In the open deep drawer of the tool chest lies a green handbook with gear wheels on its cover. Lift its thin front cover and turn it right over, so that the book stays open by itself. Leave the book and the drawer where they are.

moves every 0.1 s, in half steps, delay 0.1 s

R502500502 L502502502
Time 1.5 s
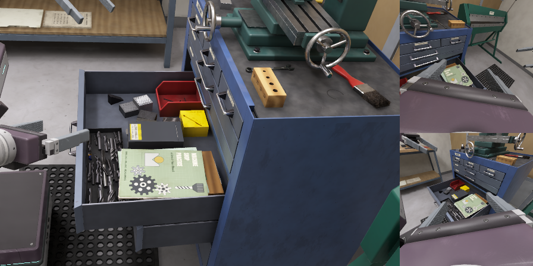C540 R448651415545538581589478461110e388602411 L447635521573545449444497417110e340584544

R502502504500502502500 L502502504
R505506508502504504500 L501500506
R510514515505508508500 L499498508
R513522523509514513500 L499498510
R517530530512520519500 L499498512
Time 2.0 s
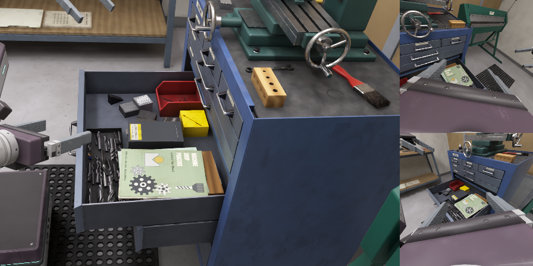C540 R449653417547538580588483457110e388602412 L447635522573545449444498417110e339584544

R520536536514524521500 L500496514
R521540542515524523500 L498496516
R519544544515524523500 L496496519
R519546546515526523500 L496494519
R519548548517526524500 L498494518
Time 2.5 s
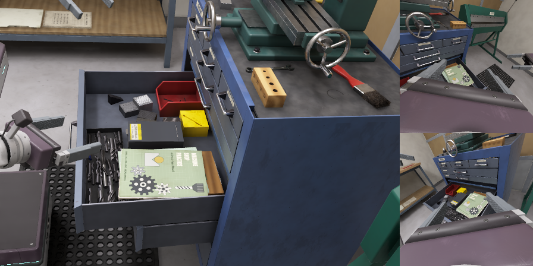C540 R454663427556537574578506438110e388598417 L446633526573545449444498417110e339584543

R520550550515524523500 L498494520
R520554550515524523500 L496496519
R520556550515524523500 L498496518
R518556550515526523500 L498496516
R518558550515526523500 L500496514
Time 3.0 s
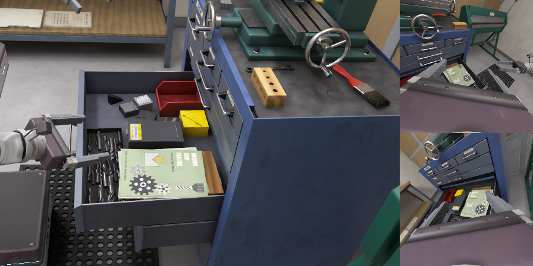C540 R459677440565539566558531425110e392598421 L444632530573545449444497417110e339584542

R518560550517524522500 L499496512
R518562550517524524500 L499498510
R517562548515526525500 L501500508
R517564546515526523500
R515564547515524523500
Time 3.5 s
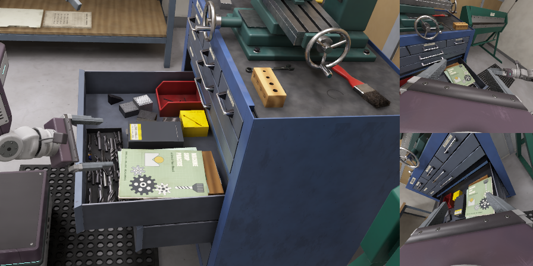C540 R463693453570544556530553421110e401601425 L444631533573545449444498417110e339584542

R515564545517524522500
R516564540517526522500
R516566536515526523500
R516568534515526523500
R516566532514526521500
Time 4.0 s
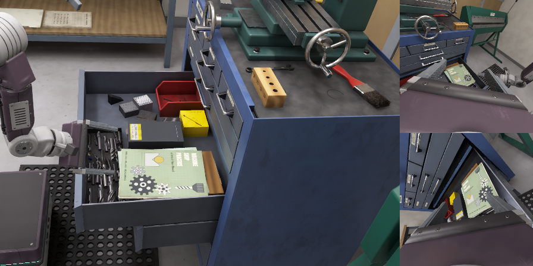C540 R467711464572551547500568426110e416611432 L444631533573545449444498417110e339584542

R515566529514526521500
R513564525515526523500
R512562521517524522500
R512556515514522519500
R509548509510518515500
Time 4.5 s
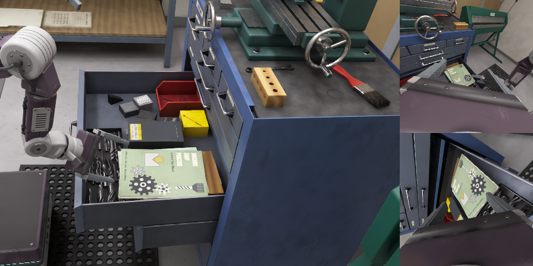C540 R470728471570559539470575441110e426623443 L444631533573545449444497417110e339584542

R507534505507514511500
R504520504505508508500
R502512502503504506500
hold
hold
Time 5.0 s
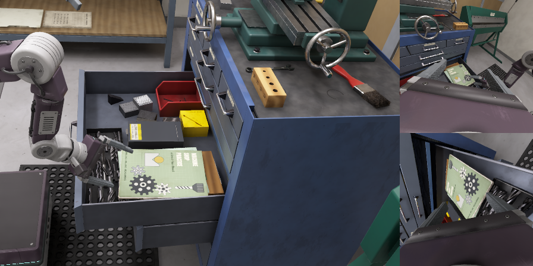C540 R471734472569563536459575448110e429628447 L444631533573545449444497417110e339584542

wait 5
R504502502 L504502502
hold
hold
hold
R502508500
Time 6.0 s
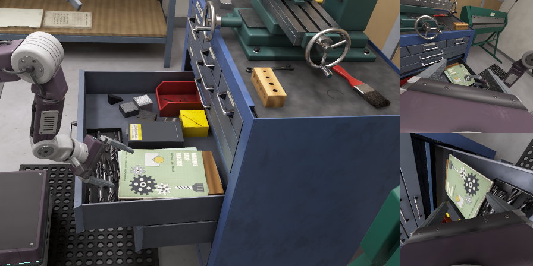C540 R471734472569563536459575448110e429628447 L444631533573545449444497417110e339584542

R504516500
R508524501
R510530501
R510530501
R508526501
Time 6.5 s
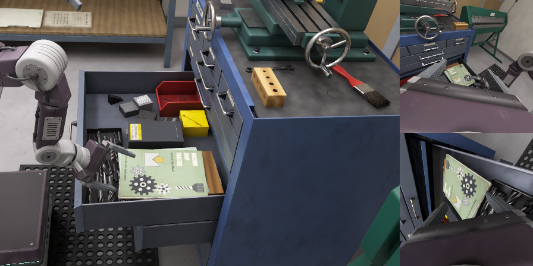C540 R473739472569563536459575448110e431633447 L444631533573545449444497417110e339584542

R508518501
R508510501
R506504501
R506502501
R506500501
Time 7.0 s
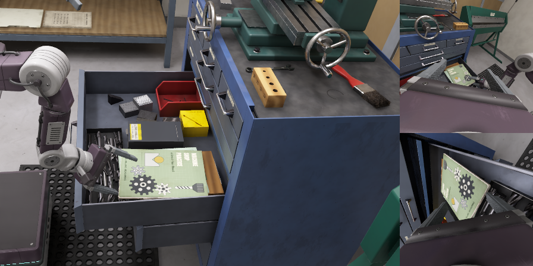C540 R474743472569563536459575448110e432637448 L444631533573545449444497417110e339584542

R504498502
R504494500
R504494502
R504492504500500498500
R503488506502500496500
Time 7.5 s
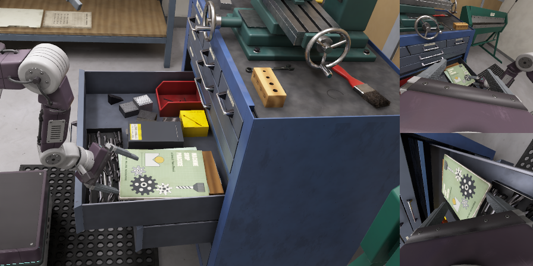C540 R475741472569563536459575448110e432635448 L444631533573545449444497417110e339584542

R499478508501498492500
R496470515498494486500
R493460525494486483500
R492454533490480481500
R490456537484476482500
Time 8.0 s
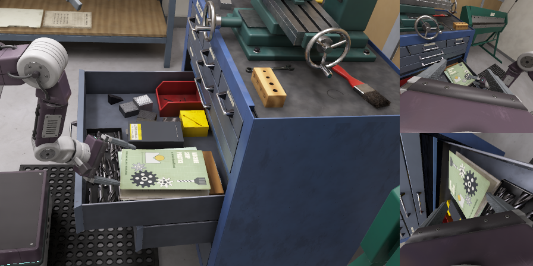C540 R474733476573556539471577443110e431633449 L444631533573545449444497417110e339584542

R490464537478474484500
R492470539477472488500
R494474537477472490500
R500474532479472492500
R505474528479474492500
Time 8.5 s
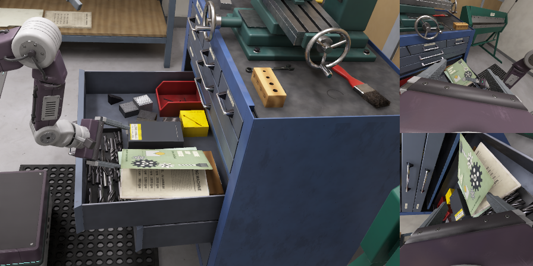C540 R471724486569556545496566425110e427623455 L444631533573545449444497417110e339584542

R510478519483482494500
R509484511490488497500
R507492505
hold
R502502502500500500500
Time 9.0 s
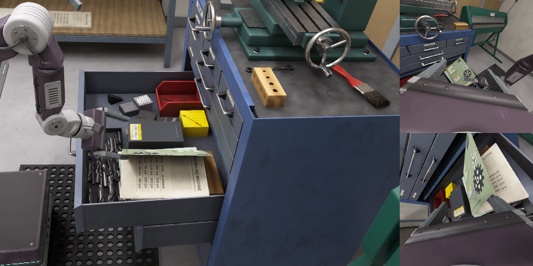C540 R473720490566559547508557418110e423616457 L444631533573545449444497417110e339584542

hold
R502502500
R502502500500500500460
R502502500500500500460
R502502500500500500460
R502500500500500500460
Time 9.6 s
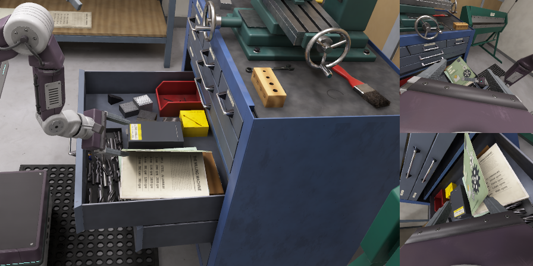C540 R473720490566559548508557418074e423617457 L444631533573545449444497417110e339584542

R500500500500500500460
R500502500500500500465
hold
hold
hold
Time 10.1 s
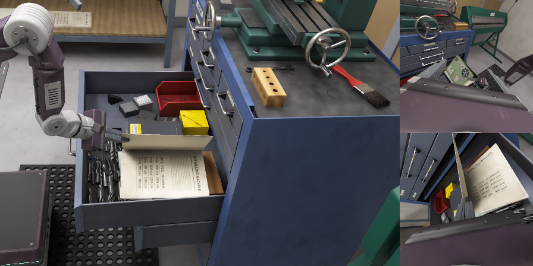C540 R473720489566558548508557418000e423617457 L444631533573545449444497417110e339584542

R500502498500498502500
R497502492500494502500
R492502485500490502500
R490502479500488500500
R490500481498490500500
R493500487498494500500
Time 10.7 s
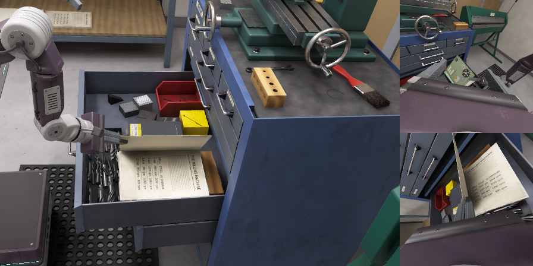C540 R471720487562558552513558419000e424617452 L444631533573545449444497417110e339584542

R497502494
hold
R502502500500500502500
hold
hold
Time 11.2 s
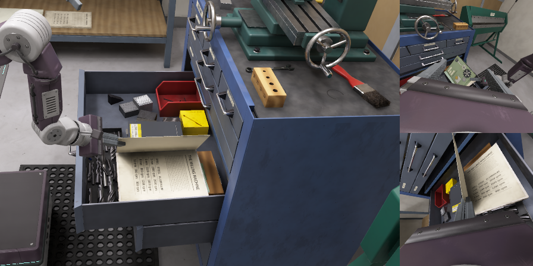C540 R470720485561559553515557419000e423617449 L444631533573545449444497417110e339584542

R500500500500500500540
R500500500500500500540
R502500500500500500540
R502502500500500500540
R502502502500500500536
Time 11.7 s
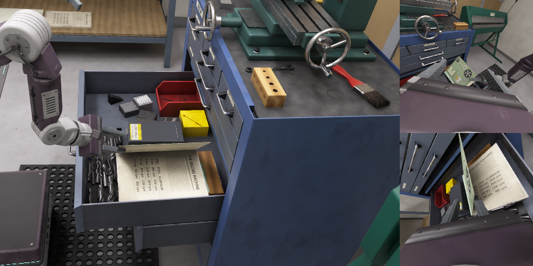C540 R470719485561558554515557420055e423617449 L444631533573545449444497417110e339584542

hold
R502500502498498500500
R503498506496496498500
R505492513493494495500
R507486525487488489500
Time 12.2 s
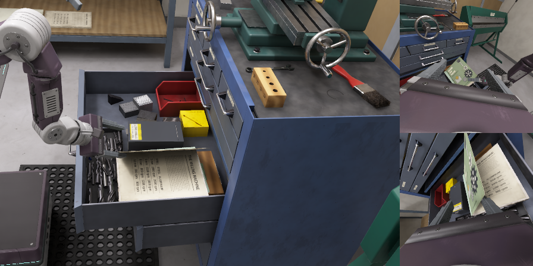C540 R470719486561559554518556419076e423616449 L444631533573545449444497417110e339584542

R510482535480482486500
R509480543476478483500
R509480547476476481500
R507482549476476481500
R507486549476478483500
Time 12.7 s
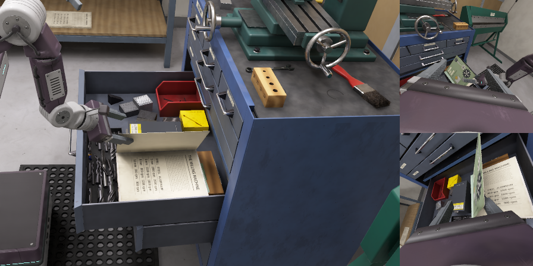C540 R472714496560560553540535415076e420611458 L444631533573545449444497417110e339584542

R506488552476478483500
R502492554476476481500
R500496556476476481500
R500500554478476482500
R498504553478474482500
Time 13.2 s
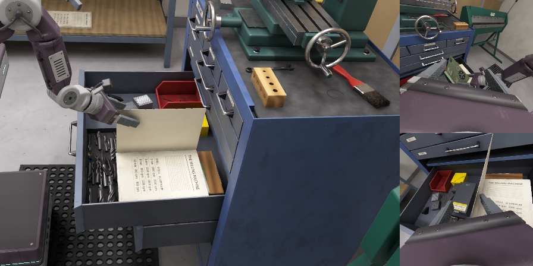C540 R473711510559562552561508421076e416609468 L444631533573545449444497417110e339584542

R497506551480472482500
R495510549482470484500
R495512549482470484500
R495514547482470484500
R495516545482470484500
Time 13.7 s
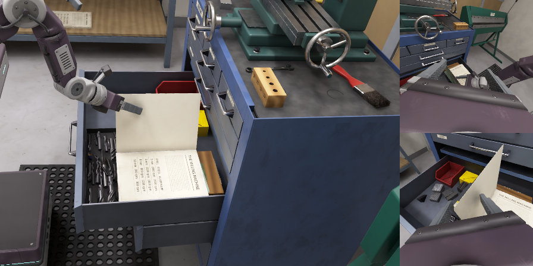C540 R472714524555562556579483441076e415611476 L444631533573545449444497417110e339584542

R495520545484470484500
R493522547484470484500
R491528547484470482500
R491534547486470481500
R491538547486470481500
